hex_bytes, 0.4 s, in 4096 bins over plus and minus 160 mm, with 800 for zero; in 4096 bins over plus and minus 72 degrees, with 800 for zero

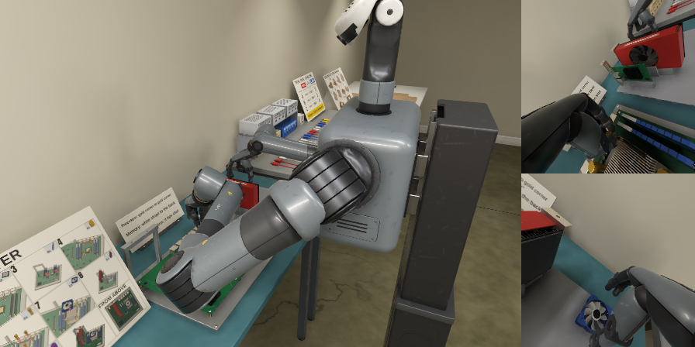R -84 648 1331, 0 100 -1, -89 0 45, 76, tips 17 0 123, 28 93 125, 6 93 125, -13 41 67. L -178 623 946, 0 100 -1, 54 -1 -84, 5, tips 17 -35 123, 24 -57 125, 6 -57 124, -13 -41 59. Base. Camera 702, 0 43 90, 100 0 0

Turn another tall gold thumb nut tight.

80080080080080080035C8008008008008008008008008008008008007E68158037F17F5CD4FFF8008008008008008008008008007FE7F67ED800800800
